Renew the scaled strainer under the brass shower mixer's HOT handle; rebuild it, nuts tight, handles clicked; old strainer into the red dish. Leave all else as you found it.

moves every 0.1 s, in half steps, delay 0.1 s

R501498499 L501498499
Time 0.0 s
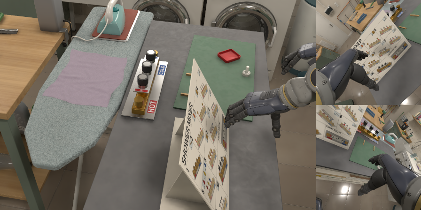C542 R624674478500600500411500546096t515488623i521606624m504606625r487607622l472604602e702656512 L565660407500600500589500454096t515512623i521394624m504394625r487393622l472396602e600654331

B503498497
B510493491
B519486482
R500504508 L500502508 B529479472
B537473464
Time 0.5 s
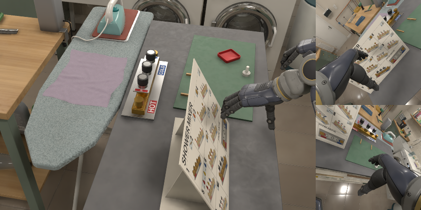C542 R624673486500600501413500550096t515488623i521606624m504606625r487607622l472604602e702656517 L562660417500600501587500450096t515512623i521394624m504394625r487393622l472396602e596654339

B543468459
B547464455
B549462452
B550462451
B548463452
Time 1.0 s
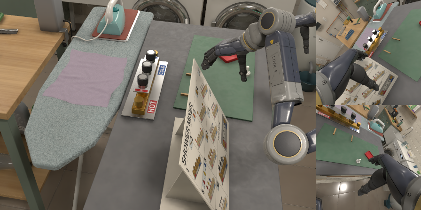C542 R630674529500600500423500563096t515488623i521606624m504606625r487607622l472604602e712656544 L557660471500600500577500436096t515512623i521394624m504394625r487393622l472396602e578654385

B545466455
B541469459
B535474466
B527480474
B518488483
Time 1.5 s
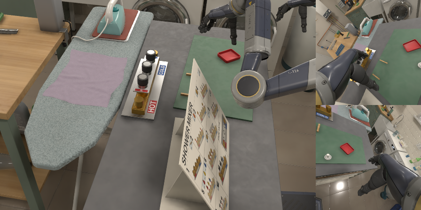C542 R641674566500600500433500575096t515488623i521606624m504606625r487607622l472604602e725656568 L561660520500600499567499425096t515512623i521394624m504394625r487393622l472396602e567654433

B508495492
hold
hold
hold
hold
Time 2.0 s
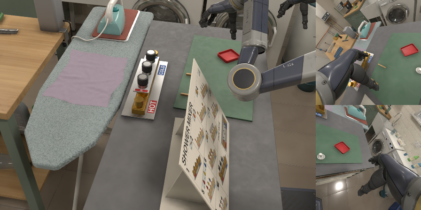C542 R643674569500600500435500576096t515488623i521606624m504606625r487607622l472604602e728656573 L562660525500600500565500424096t515512623i521394624m504394625r487393622l472396602e566654442

hold
hold
hold
hold
hold
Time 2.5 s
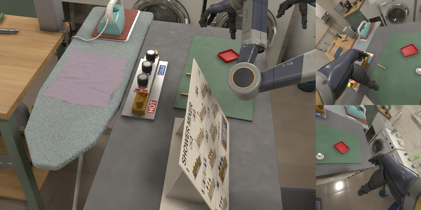C542 R643674570500600500435500576096t515488623i521606624m504606625r487607622l472604602e728656573 L562660526500600500565500424096t515512623i521394624m504394625r487393622l472396602e566654443

hold
hold
Li501500500m501500500r500516501l500505502
Li502500500r500543492l502529507
Li502500500m502500500r502561465l506557491
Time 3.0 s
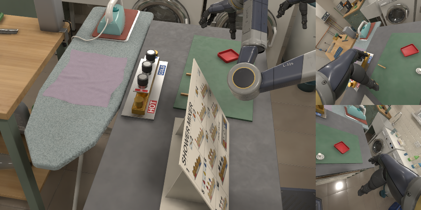C542 R643674570500600500435500576096t515488623i521606624m504606625r487607622l472604602e728656573 L561660526500600500565500424096t515512623i522395624m505394625r487405623l472400604e566654443

Lr503545448l507557463
Ll504530455
Ll500506469
Ll500500491
L500498497t500498501i500504501m500502500r500500496l501499496
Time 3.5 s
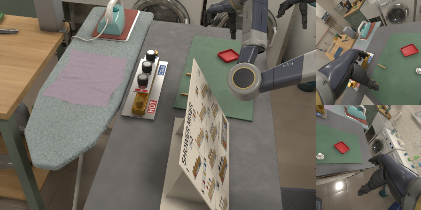C542 R643674570500600500435500576096t515488623i521606624m504606625r487607622l472604602e728656573 L562660526500600500565500424096t515512623i523394624m506394625r490460570l478462562e566654443

L487490487500498500500t500489501i500514501m500511500
L471478473499496499500t500489501i500514501m500512500
L450464454499494499500t500487500i501511500m500512500
L432454438497492497500t500488500i501511500m500512500
L425450428497490497500t500487500i500511500m500512500e489466460
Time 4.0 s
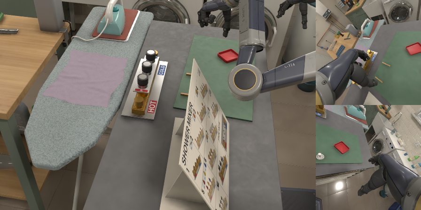C542 R643674570500600500435500576096t515488623i521606624m504606625r487607622l472604602e728656573 L553654519501600499568498426073t515498624i524411626m506408625r490460566l479461560e565652439

L426452424496488496500t500487500i500510500m500512500e491466456
L436462411496486496500t500495500i500505500m500505500e494462442
L448474403494482494500t500497500i500503500m500505500e498454424
L461488393493478493500t500501500m500501500e509456405
L471498386493476493500t500492499i499506499m500505499r500500498l500500499e519460401
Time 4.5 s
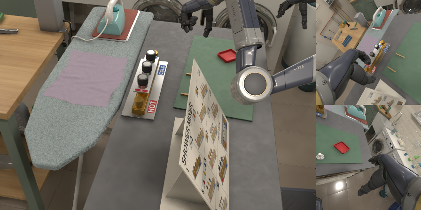C542 R643674570500600500435500576096t515488623i521606624m504606625r487607622l472604602e728656573 L535645495507600495577492437048t515485624i524423626m506422625r490460566l479461560e563642424

L478504385493476493500t499500500i500501500m500501500r500499500l500501500e527460404
L479504387493476490500t500492499i500503499m500505499r500500499l500500499e534468411
L479506387493476490500t500501500i500497500m500499500r500500501l500500501e540470417
L479506387495476489500e538484433
L479504384496476490500e536498445
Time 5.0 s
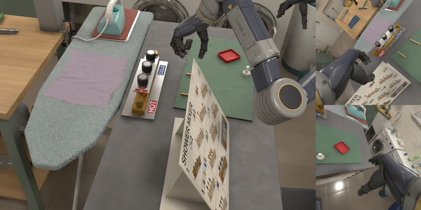C542 R643674570500600500435500576096t515488623i521606624m504606625r487607622l472604602e728656573 L529646463517598492588481457040t515480624i523425625m506425625r490460566l479461560e572632398

L479504387496476490500e533502457
L479508387496476490500e532500461
L481506388496476490500l500500499
L486504408496480493500
L490502435497486494500
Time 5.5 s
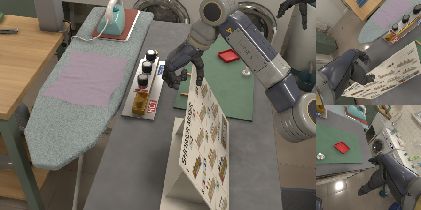C542 R643674570500600500435500576096t515488623i521606624m504606625r487607622l472604602e728656573 L523648432528596494593471478044t515482624i523424625m506423625r490460566l479461560e581632385

L496502465
L500498489
hold
hold
hold
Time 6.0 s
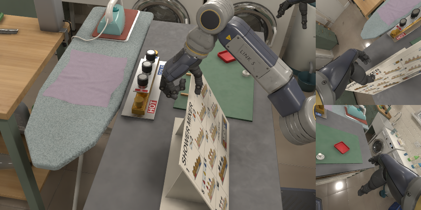C542 R643674570500600500435500576096t515488623i521606624m504606625r487607622l472604602e728656573 L522648426530595494594469482044t515482624i523424625m506423625r490460566l479461559e583632383

L504498499500498500500
L506504500t500495500i500505500m500504500
L511516500
L516528502500498500500i500504500m500504500
L518534502t500497500i500504500m500504500
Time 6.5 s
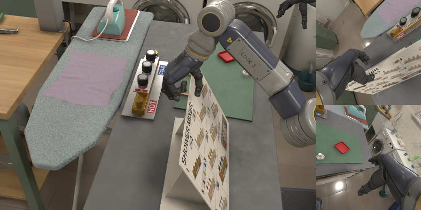C542 R643674570500600500435500576096t515488623i521606624m504606625r487607622l472604602e728656573 L523651426530595495594469484036t515478624i523428625m506427625r490460566l479461559e584634382

L518534502500498500500t500497500i500504500m500504500e514518489
L516532499t500497500i500504500m500504500e514516489
L514530497t500497500i500504500m500504500
L513528499t500497500i500504500m500504500
L510522499t500497500i500504500m500504500
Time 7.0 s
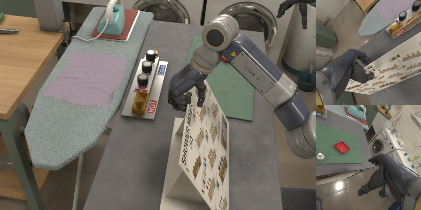C542 R643674570500600500435500576096t515488623i521606624m504606625r487607622l472604602e728657573 L527660426531595495594469485026t515474624i523434625m506433625r490460566l479461559e588640380

L507510499t500497500i500504500m500504500
Lt500497500i500505500m500504500
Lt500496500i500505500m500504500
Li500505500m500504500
Lt499496500i500505500m500504500
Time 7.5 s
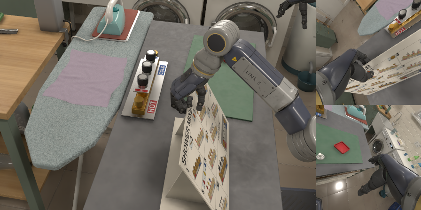C542 R643674570500600500435500576096t515488623i521606624m504606625r487607622l472604602e728657573 L528663426531595495594469485014t516469624i523441625m506440625r490460566l479461559e589642379

Lt499496500i500505500m500504500
Lt500496500i500505500m500504500
Lt500496500i500500499m500504500
Lt500496500i500499499m500504500
Lt500496500m500505500
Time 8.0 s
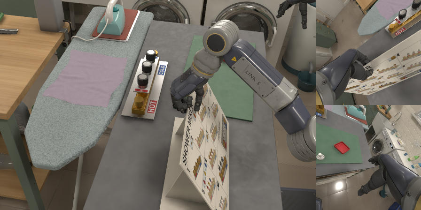C542 R643674570500600500435500576096t515488623i521606624m504606625r487607622l472604602e728657573 L528663426531595495594469485003t515463624i524445625m506445625r490460566l479461559e589642379

Lt500496500m500499500
L510496499t500497499i500501500m500502499
L524490496t502486495i499506498m499508496r500500498l500500499
L537482495t503477489i497512495m499515492r500500497l501500497
L545478492t503473486i497514494m499517490r500500497
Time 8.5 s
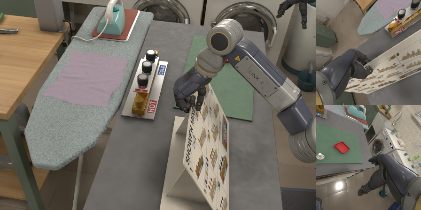C542 R643674570500600500435500576096t515488623i521606624m504606625r487607622l472604602e728657573 L530662426531595495594469485000t515459624i524446625m506446626r490460565l479461559e590642379

L548476492r500500497l501499497
L548474492t503474487r500500497
L541466494m499516491r500500497l500500498
L524452496r500500497l500500498e500470494
L504446496500492500500e489458500
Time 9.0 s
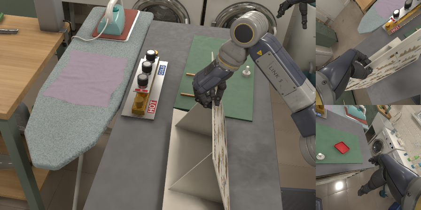C542 R643674570500600500435500576096t515488623i521606624m504606625r487607622l472604602e728657573 L542654424530595495594469485000t515459624i524447624m507447625r491460560l479460554e595642375

L487456493500476500500m498515492r500499497l500499498
L476472490500464500500
L471484487500458500500
L471494487500456500500r499499499l500499499
L471496487500456500500e493468504
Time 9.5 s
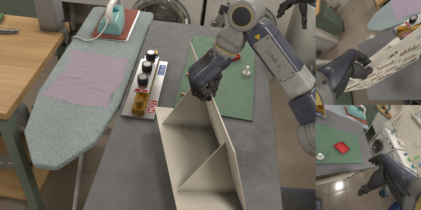C542 R643674570500600500435500576096t515488623i521606624m504606625r487607622l472604602e728657573 L536647422530595504594469512000t515459624i524447624m506448625r491459557l479459552e591634376

Re503494497 L471498487499456499500e496458501
L472498485500456500500r500499499e490470504
L473498487500456500500e486478511
L472494488499456501500e491462508
L471500487499456501500e494458508
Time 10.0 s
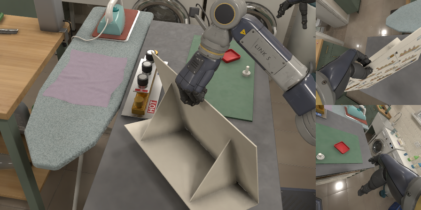C542 R643674570500600500435500576096t515488623i521606624m504606625r487607622l472604602e728656573 L527647419527595516581469549000t515460624i524447624m505448625r490458556l478458551e589626378

L472508485500456500500e491466511
L478516488500462500500e487482513
L487528493500476500500e491506506
L496532496500490500500e496516501
L501516499e501508499
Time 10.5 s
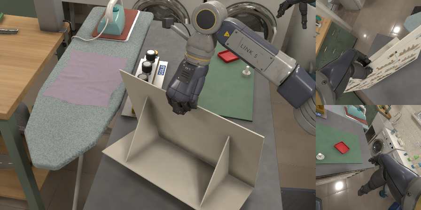C542 R643674570500600500435500576096t515488623i521606624m504606625r487607622l472604602e728656573 L520652416521595524561469572000t515460624i524447624m505448625r490458556l478458551e587620380

hold
hold
hold
hold
hold
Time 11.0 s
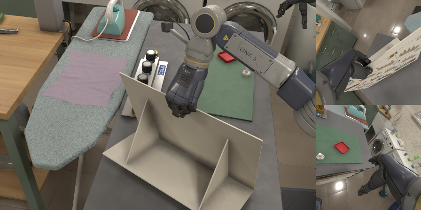C542 R643674570500600500435500576096t515488623i521606624m504606625r487607622l472604602e728656573 L520654416520595524561469573000t515460624i524447624m505448625r490458556l478458551e587621379

L504496499
L506494500
hold
L506496500
hold
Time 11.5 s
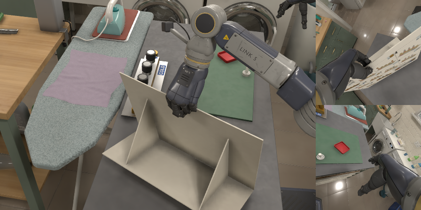C542 R643674570500600500435500576096t515488623i521606624m504606625r487607622l472604602e728656573 L520653416520595523561469573000t515460624i524447624m505448625r490458556l478458551e587621379

hold
L501506496500502500500
L499520493500508500500
L490522484
L483514477
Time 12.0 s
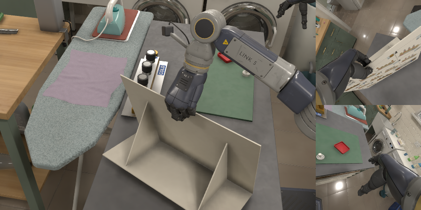C542 R643674570500600500435500576096t515488623i521606624m504606625r487607622l472604602e728656573 L520657415521595523564469570000t515460624i524447624m505448625r490458556l478458551e588623379

L481510474
L481510474
L483512477t502473487m499515491r500499500
L485512479
L486512480e499498501
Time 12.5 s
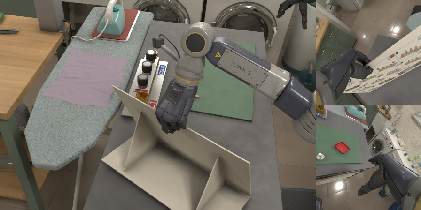C542 R643674570500600500435500576096t515488623i521606624m504606625r487607622l472604602e728656573 L514660408521595523564469570000t515459624i524447624m507448625r490457556l478458551e587625379

L488512481
L493508487
hold
hold
hold
Lt501483493i498507497m498509495
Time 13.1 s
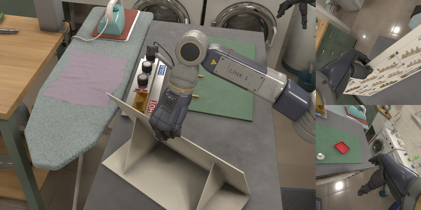C542 R643674570500600500435500576096t515488623i521606624m504606625r487607622l472604602e728656573 L511663405521595523564469570000t515459624i524447625m508448625r490457556l478458551e587625379

L504500501t500497499i500501499m500502499
Lt500501500i500499500m500499500
Lt500503500i500498500m500498500
Lt500504500i500497500m500497499
Lt500506500i500494500m500492499r500501501l500501501
Lt499514500i500484500m501483499r500502504l500502504
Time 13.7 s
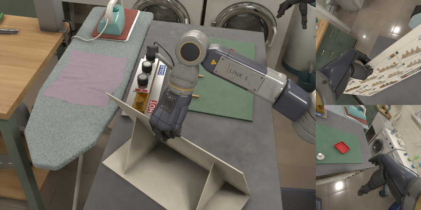C542 R643674570500600500435500576096t515488623i521606624m504606625r487607622l472604602e728656573 L511663405521595523564469570004t516462624i524443625m508444626r490457556l478458551e587625379

Lt499516501i500484501m499482500r500501503l500501503
Lm498489500r500501506l501502503
Li499496500r500501505l501501504
Lr500501505
Lr500500502l500500503
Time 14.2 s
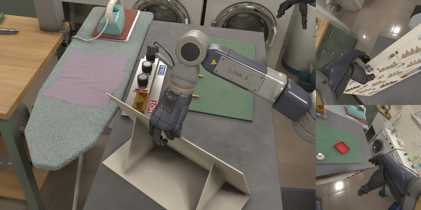C542 R643674570500600500435500576096t515488623i521606624m504606625r487607622l472604602e728656573 L511663405521595523564469570039t515480625i524426626m507425625r490460563l479461556e587625379

Lr500500502
hold
L501490499
L497474494
L496460490
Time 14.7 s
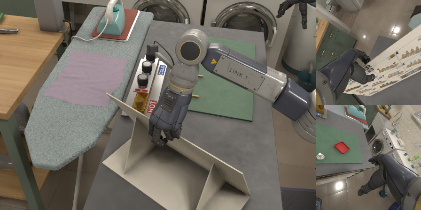C542 R643674570500600500435500576096t515488623i521606624m504606625r487607622l472604602e728656573 L511662405521595523564469570040t515480625i523426625m507425625r490460566l479461559e587625379

L495452489
L495450489
L493450490
L494458491
L500476494
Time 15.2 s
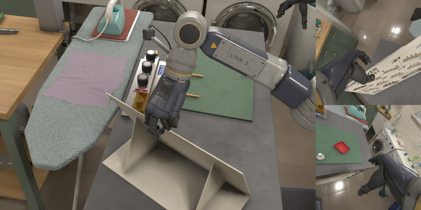C542 R643674570500600500435500576096t515488623i521606624m504606625r487607622l472604602e728656573 L508649402521595523564469570040t515480625i523426625m507425625r490460566l479461559e585619382

hold
hold
L504484510497520506500t500503499i500498500m500498500e507488496
L505470528493536510500t500511499i500489500m500490500
L510474565491538511500t500512500i500488500m500488500
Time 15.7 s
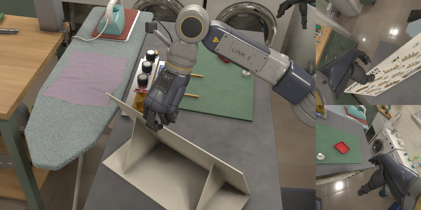C542 R643674570500600500435500576096t515488623i521606624m504606625r487607622l472604602e728656573 L508646403521596519571472564043t515482624i523424625m507424625r490460566l479461559e585616382

L515486599493536510500
L516496620494534508500
L515498625497534508500e476496526
L516500623497534508500
L518498622496532510500
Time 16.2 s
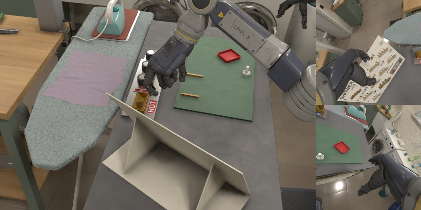C542 R643674570500600500435500576096t515488623i521606624m504606625r487607622l472604602e728656573 L511644431517598507591482538065t515493624i524413625m507413625r490460566l479461559e581616386

L519498623498532510500
L518498625500534511500e464496552
L515502625500534511500e465494556
L511510620500532508500
L497530612500528508500
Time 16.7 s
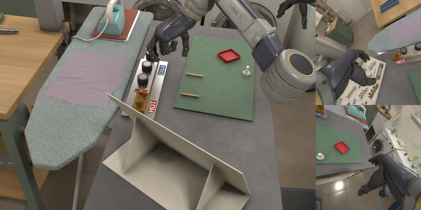C542 R643674570500600500435500576096t515488623i521606624m504606625r487607622l472604602e728656573 L514644465508600500599492508065t515493624i524413625m507413625r490460566l479461559e572615398

L480552600501524507500
L466574583503518506500e475538552
L456588567503514506500e478544552
L452594557500512506500e482550551
L452596554501510504500e485550556
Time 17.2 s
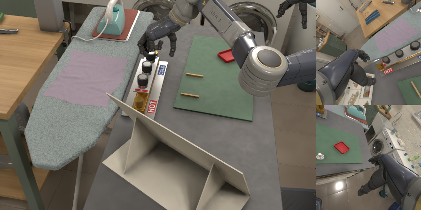C542 R643674570500600500435500576096t515488623i521606624m504606625r487607622l472604602e728656573 L505662489503600499599497489065t515493624i524413625m507413625r490460566l479461559e564623414

L452596554501508504500e489546558
L458594549501508504500e492542558
L474580531501506504500
L487558510
L496532499
